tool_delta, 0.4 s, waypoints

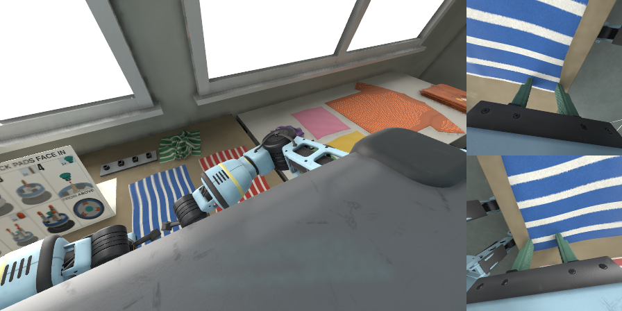R -114 619 152, 0 100 1, -41 -1 91, 45. L -316 616 55, -15 99 -7, 41 0 -91, 45. Base. Head -25 50. Camera 1433, 0 77 64, 100 0 0

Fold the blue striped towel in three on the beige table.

R500500501 L500500502 B500500500 E500500
